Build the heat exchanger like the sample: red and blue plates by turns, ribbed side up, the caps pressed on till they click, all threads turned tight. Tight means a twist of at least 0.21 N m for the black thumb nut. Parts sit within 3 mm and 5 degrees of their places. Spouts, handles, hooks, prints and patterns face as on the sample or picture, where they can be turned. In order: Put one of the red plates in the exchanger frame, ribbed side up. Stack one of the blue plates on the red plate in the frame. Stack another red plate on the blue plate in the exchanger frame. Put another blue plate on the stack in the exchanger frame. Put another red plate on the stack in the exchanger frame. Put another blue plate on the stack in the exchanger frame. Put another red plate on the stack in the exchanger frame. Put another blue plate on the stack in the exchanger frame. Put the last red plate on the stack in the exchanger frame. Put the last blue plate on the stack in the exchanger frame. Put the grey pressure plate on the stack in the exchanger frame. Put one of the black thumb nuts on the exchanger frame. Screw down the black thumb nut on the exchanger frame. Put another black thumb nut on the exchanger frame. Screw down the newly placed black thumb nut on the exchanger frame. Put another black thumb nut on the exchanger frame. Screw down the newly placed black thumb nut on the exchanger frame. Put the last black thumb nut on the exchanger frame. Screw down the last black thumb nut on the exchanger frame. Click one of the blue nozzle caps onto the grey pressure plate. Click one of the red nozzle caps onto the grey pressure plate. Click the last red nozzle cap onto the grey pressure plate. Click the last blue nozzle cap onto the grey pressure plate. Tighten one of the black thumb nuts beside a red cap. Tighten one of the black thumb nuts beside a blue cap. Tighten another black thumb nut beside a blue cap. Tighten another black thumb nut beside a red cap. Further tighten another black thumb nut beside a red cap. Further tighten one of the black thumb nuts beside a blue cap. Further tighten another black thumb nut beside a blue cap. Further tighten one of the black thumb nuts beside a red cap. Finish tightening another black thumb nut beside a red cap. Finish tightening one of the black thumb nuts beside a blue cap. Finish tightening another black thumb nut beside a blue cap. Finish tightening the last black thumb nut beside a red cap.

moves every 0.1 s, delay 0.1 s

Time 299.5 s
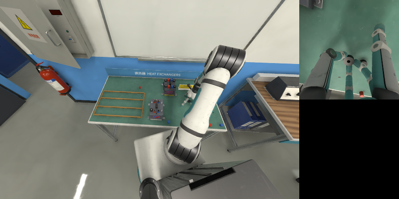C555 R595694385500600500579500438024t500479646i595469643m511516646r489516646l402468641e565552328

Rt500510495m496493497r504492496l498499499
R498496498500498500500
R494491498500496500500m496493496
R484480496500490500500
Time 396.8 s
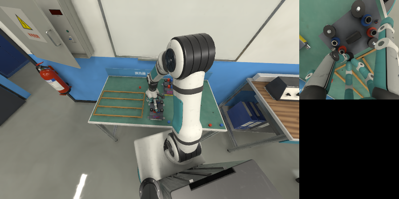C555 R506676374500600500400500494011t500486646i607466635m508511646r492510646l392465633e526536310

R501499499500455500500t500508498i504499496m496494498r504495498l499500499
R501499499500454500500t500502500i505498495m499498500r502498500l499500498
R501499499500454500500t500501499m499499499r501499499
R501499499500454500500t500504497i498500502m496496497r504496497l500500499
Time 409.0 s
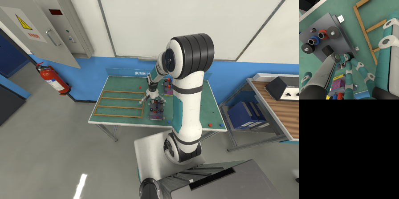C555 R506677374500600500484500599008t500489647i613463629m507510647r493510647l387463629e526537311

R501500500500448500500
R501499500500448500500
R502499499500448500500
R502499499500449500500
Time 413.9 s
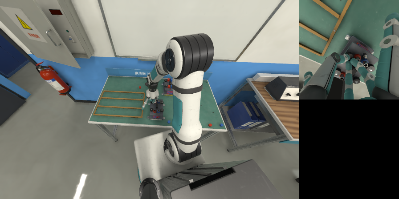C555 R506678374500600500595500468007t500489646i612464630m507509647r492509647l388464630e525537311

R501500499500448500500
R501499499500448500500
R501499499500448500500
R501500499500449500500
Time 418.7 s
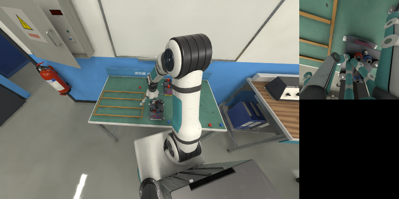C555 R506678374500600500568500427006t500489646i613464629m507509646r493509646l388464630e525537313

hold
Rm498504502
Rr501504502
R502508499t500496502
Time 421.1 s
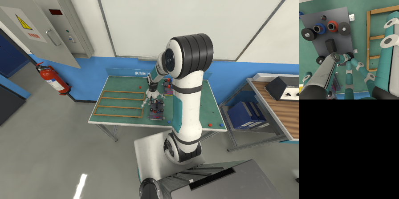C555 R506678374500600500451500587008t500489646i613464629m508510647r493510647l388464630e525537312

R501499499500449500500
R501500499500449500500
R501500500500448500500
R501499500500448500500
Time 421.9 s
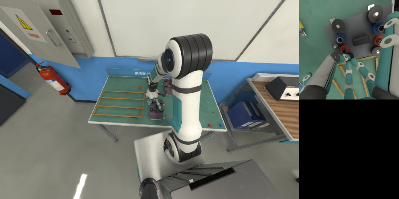C555 R506678374500600500405500470006t500489646i613464629m508509646r493508646l388464630e525537312

R502511498500547500500m498501501
R502511498499552500500
R502511498499553500500t500499501r499502501
R502512498499554500500
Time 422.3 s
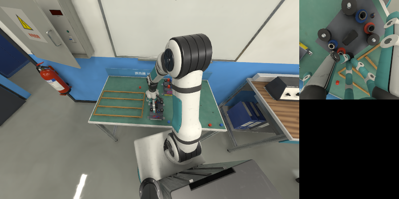C555 R505679375500600501404500526006t500489646i613464629m508509646r493508646l388464630e525537313

R502512498499554500500
R502512498499553500500r500503501
R502512498500553500500m498502501
R502512498500553500500t500499502
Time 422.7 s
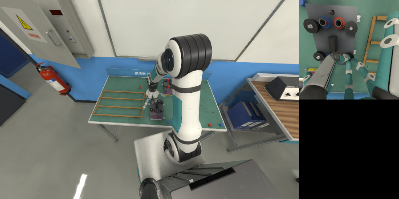C555 R506679375500600500450500587006t500489646i613464629m508509646r493508646l388464630e525537313

R501512499499553500500r500502501
R501512499499553500500m497502502r500501501
R502512499500554500500
R502512499500554500500
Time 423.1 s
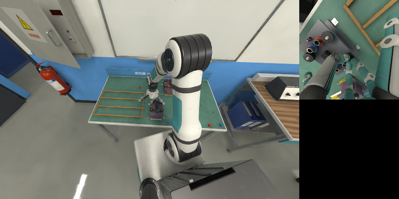C555 R505678375500600501534500594006t500490647i613464629m507509647r493509646l388464630e525537313

R502513499499553500500t500498501
R502513499499553500500t500497501m498502501
R502513498499553500500m498503501
R501512498499554500500
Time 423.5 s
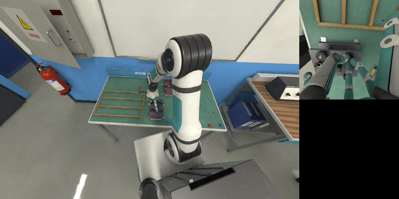C555 R506679375500600501586500551004t500490646i613464629m506507646r493508646l388464630e525537313

R501512497499554500500m498506502
R501512497499553500500t500495503m498507502
R501512497499553500500m498509502
R501511497499544500500t500494504m497510503r497502502
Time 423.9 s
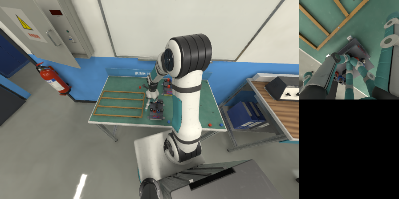C555 R506679375500600501597500476003t500491645i613464629m508505645r496509645l388464630e525537313

R501511497499524500500t500493504r495501502
Rt500492504m496511504r494501503
Rt500491504r493501503
Rt500490505m495512504r493501503
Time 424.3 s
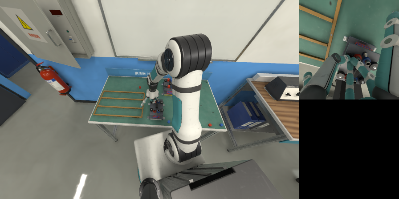C555 R506679375500600501581501441003t500492645i613464629m509505645r497510645l388464630e525537313

R501509497t500487504m498516504r490503503
R501503497t500482504m500520503r486507503
R501496496t500480504m501522503r485508503
R500491497t500484504m503518503r491508502
R506488497500502500500t500502499m504502501r500503500
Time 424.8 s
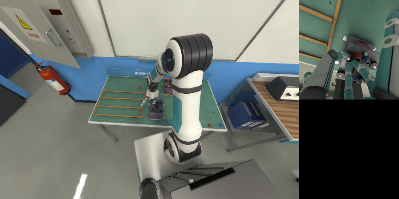C555 R506678374500600500581500441026t500477649i613464629m506520647r486513647l388464630e525537311

R516491494501503500500t500505498m505495499r503502499
R530496488500504500500t500502497m506495498r502504499
R546499482500506500500
R557500478500508500500m503500499
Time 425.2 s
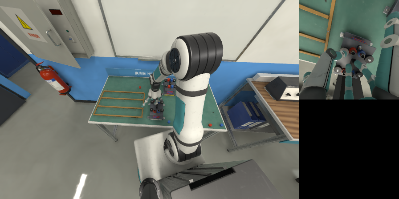C555 R513675371500600500578500438031t500477647i613464629m512521647r486518647l388464630e529534307

R561500475500509500500
R562500475500509500500
R563500475500509499500
R563500475500509499500
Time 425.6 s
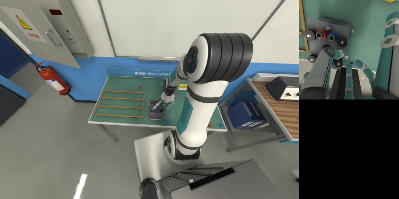C555 R537675361499600500570501428035t500474646i613464629m515521646r485521647l388464630e537531299

R562500476500509499500
R558505478500508499500
R549515480499507499500
R537521486499505499500
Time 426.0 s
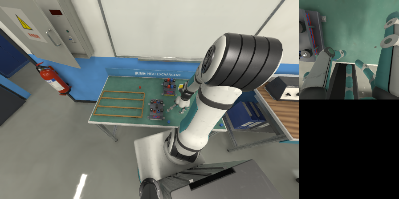C555 R563676352499600501560501420035t500474646i613464629m515521646r485521647l388464630e545530295

R522519493500503499500
R510513497
R503506498
hold
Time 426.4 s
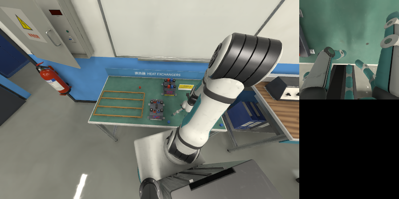C555 R574683347499600501556501417035t500474646i613464629m515521646r485521647l388464630e551533301

hold
hold
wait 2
R499500499
hold
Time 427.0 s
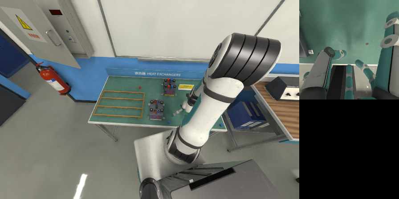C555 R574684347500600500556500417035t500474646i613464629m515521646r485521647l388464630e551533301

hold
hold
B500503500
B499513500
B498528500
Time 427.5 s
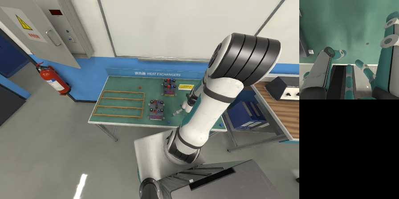C555 R574684347500600500556500417035t500474646i613464629m515521646r485521647l388464630e551533301

B496542501
B496550501
B496552501
B496548500
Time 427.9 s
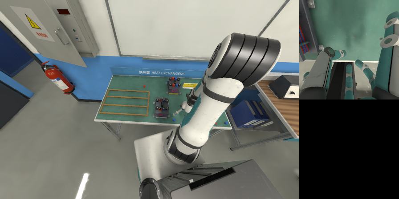C555 R573684347500600500556500417035t500474646i613464629m515521646r485521647l388464630e550533301

B497539500
B498526500
hold
R503501501
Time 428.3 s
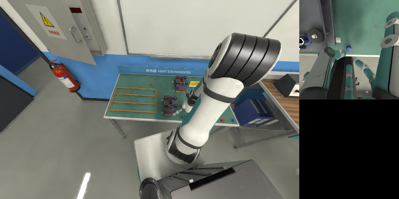C555 R575683347500600501556500417035t500474646i613464629m515521646r485521647l388464630e553533302

hold
hold
hold
hold
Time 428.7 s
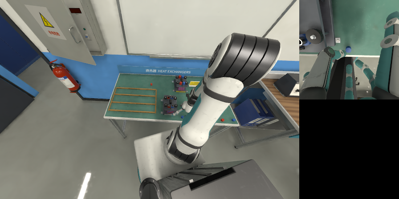C555 R574684347500600500556500417035t500474646i613464629m515521646r485521647l388464630e551533301

hold
hold
R500504500
R500509500
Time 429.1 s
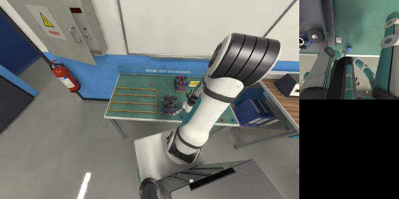C555 R574684347500600500556500417035t500474646i613464629m515521646r485521647l388464630e551533301

R501517500
R501523500
R501520500
R500513500
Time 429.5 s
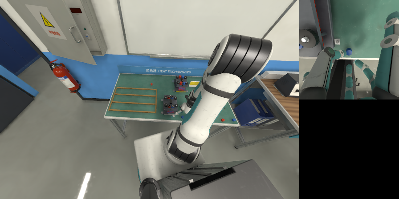C555 R574691347500600500556500417035t500474646i613464629m515521646r485521647l388464630e555536308

R500505499
R500501499
hold
hold
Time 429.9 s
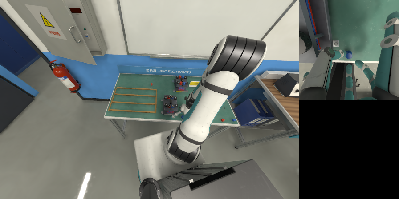C555 R574695347500600500556500417035t500474646i613464629m515521646r485521647l388464630e556538311

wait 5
R500504499499500500500
R500509499
R500512499
R500512499
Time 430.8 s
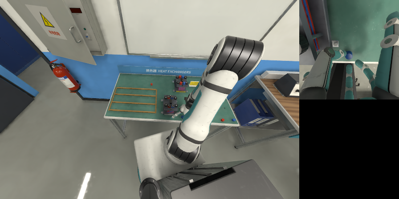C555 R574697347500600499556500417035t500474646i613464629m515521646r485521647l388464630e557539313

R500510499
R500508499t500501500m499499500r501498500
R500505499t500505500m498496500r503495500
hold
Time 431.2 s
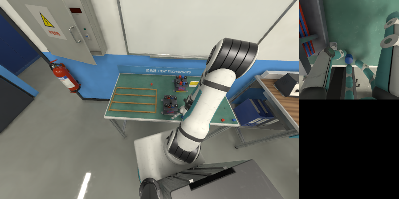C555 R574701347500600499556500417035t500475646i613464629m515521646r485520647l388464630e559542317

Rt500505500m497496500r504495499
Rt500505500m497496500r504495499
Rt500505500m497496500r503496500
Rt500505500m497496500r503496500
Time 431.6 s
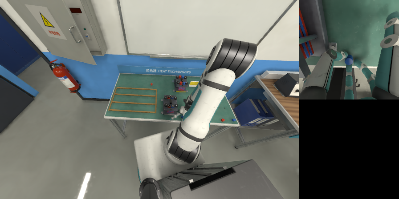C555 R574702347500600499556500417023t500481647i613464629m512517647r489515646l388464630e559543318

R500500500t500499500m497496500r499500500
Rt500506497i499500501m497496498r503495497
R500498499t500518489i495501504m491488491r510486490l503501502
R500495499t500527482i494502505m487482485r515480485l506502505
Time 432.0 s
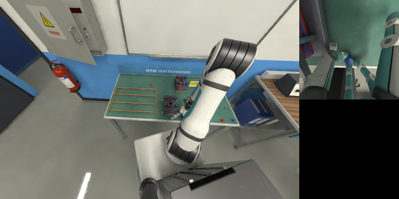C555 R574702347500600500556500417019t500481647i613464629m510514647r490514647l388464630e559543318

R500492499t500522486i494502505m489485488r512484488l506502505
R500488499i494502505l506502505
R500485500i494502505m490486489l506502505
R500484500i494502504l506502505
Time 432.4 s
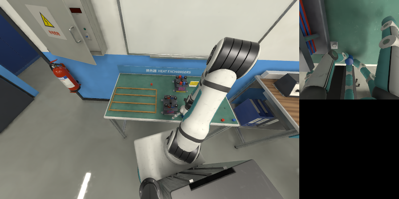C555 R574699347500600500556500417016t500483646i606466635m510513646r491513646l394466635e558541315

R500489499i494502504l506502504
Ri494502504l506502504
Ri493502504l505502503
Ri493502504l506502503
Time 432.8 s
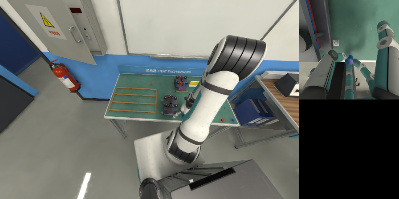C555 R574694347500600500556500417016t500484646i599468640m510513646r491513646l401468640e556538311

R500499500
R499494500500498500500i495502503l505501503
R498486501500493500500i496501502r510484489l505501502
R496472503500484500500
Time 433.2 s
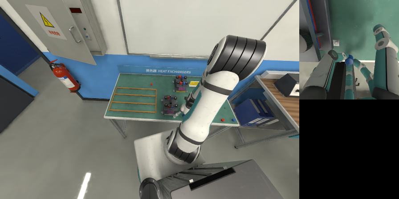C555 R574693347500600499557500418016t500484646i592470644m510513646r491513646l407470643e555538310

R493461504500476500500
R490461506500469500500t500522486m489485489r511483488
R489469507500464500500t500525483m488482487r513481485
R490483508500463500500t500527481m486481485r514479483
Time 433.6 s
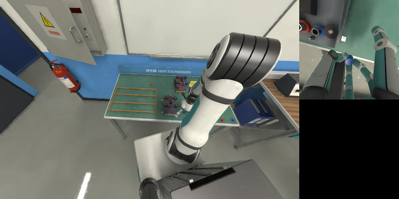C555 R571679349500600500581499441016t500484646i590471645m510513646r491513646l411471645e548532298

R490494507500463501500t500528479m486480484r515478482
R490499508500463501500t500528480
R490499508500463500500
R489500508500463500500
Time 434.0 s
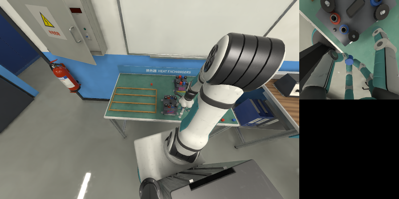C555 R566675352500600500600500493016t500484646i590471645m510513646r491513646l411471645e545531295

R489500507500463501500
R489500507500463501500
R490500507500464500500
R490500507500464500500
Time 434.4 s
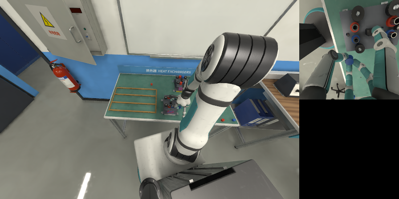C555 R561675356500600500588500547016t500484646i590471645m510513646r491513646l411471645e544531297

R490499507501463501500
R489499507501463501500
R489499507500463500500
R490499507500463500500
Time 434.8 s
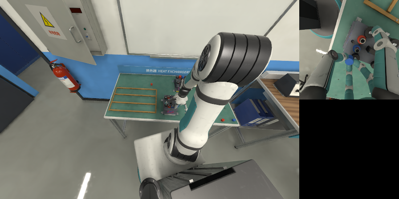C555 R556675360500600500544500590016t500484646i590471645m510513646r491513646l411471645e543531299

R491500507500465500500
R492500505500472500500
R494500504500479500500
R497502502500487500500
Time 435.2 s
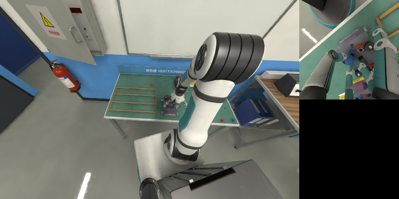C555 R552675362500600500502500600016t500484646i590471645m510513646r491513646l411471645e542532301

R499504500500494500500
hold
R500500499500499500500
hold
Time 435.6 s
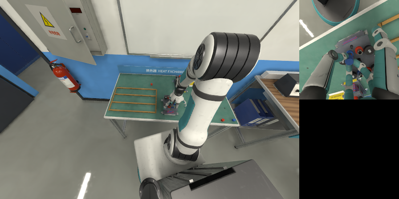C555 R552676363500600500490500599016t500484646i590471645m510513646r491513646l411471645e542532302

hold
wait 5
R500501499
R499502499
R499502499
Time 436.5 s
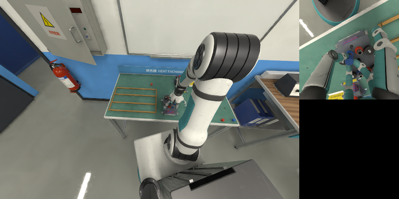C555 R551676363500600500489500599016t500484646i590471645m510513646r491513646l411471645e542532302

R500502499
R501504499
R501506500
R500507500
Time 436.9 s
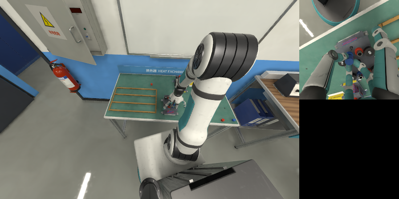C555 R551678363500600500489500599016t500484646i590471645m510513646r491513646l411471645e542533304

R500507499
R501506499
R501505499
R501506499
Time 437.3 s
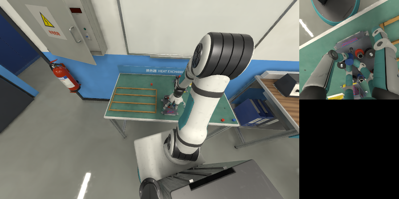C555 R551680363500600500489500599016t500484646i590471645m510513645r491513646l411471645e542534306

hold
hold
hold
R501502499t500515491m492489493r508488492
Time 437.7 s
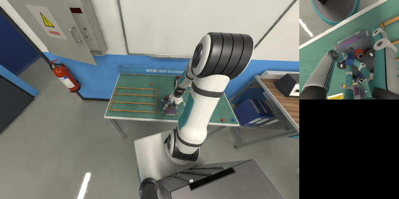C555 R551681363500600500489500599016t500484646i590471645m510513645r492512646l411471645e542534307

R501500499t500499500m500499500r500499500
Rm500501500r499500500
R500500499
R500499499t500500499m500501499r500500499
R501497499t500499500i502500499r499501500l498500499
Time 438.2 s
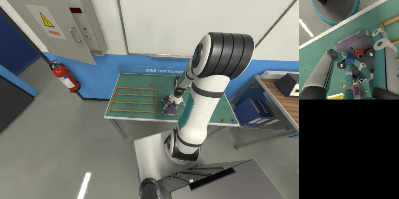C555 R551680363500600500489500599020t500482646i590471645m511514646r490514646l411471645e542534306

R501494499t500497499m502503499r498503499
R501491499t500497500m502503500
R500488499t500498500
R499487501t500498501i509497495r498503501l491497495
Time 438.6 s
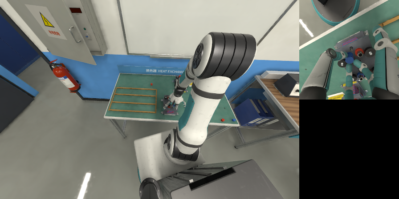C555 R551678363500600500489500599025t500479646i591471644m513517645r489516646l410471644e542533304

R496490509t500497501i513495492m502503501r497504501l488496493
R491494519t500497501i513496492l483494489
R483498534500501500500t500497500i512496491l487495491
R476500546i510497492l490496492
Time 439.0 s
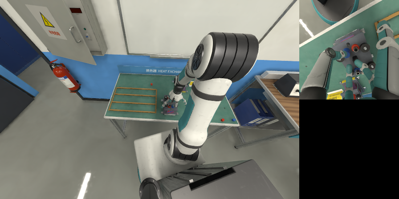C555 R549674367500600500489500599032t500476647i602467638m514519646r486520646l398467638e541533303

R472500553
R471499555500501501500l497499497
R471499555501501501500i502499498l498500498
R471499555
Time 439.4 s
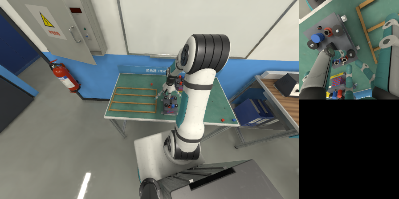C555 R537674389500600499490501600034t500475646i611464630m515520646r486521646l389463630e537539317

R471499555501501500500
R471499556
R471500556
R471500555501501501500
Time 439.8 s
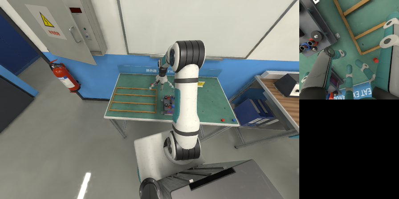C555 R524674413501600499492501600034t500475646i613463629m515520646r486521646l388464629e532550332

R472501553
R474504551
R478515544
R482527536501501500500
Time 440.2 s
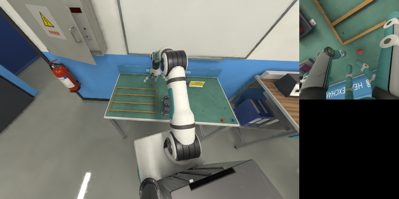C555 R511676439500600499493501600034t500475646i613463629m515520646r486521646l387464629e525573349

R489536522
R495538511
R499528503
R501516500
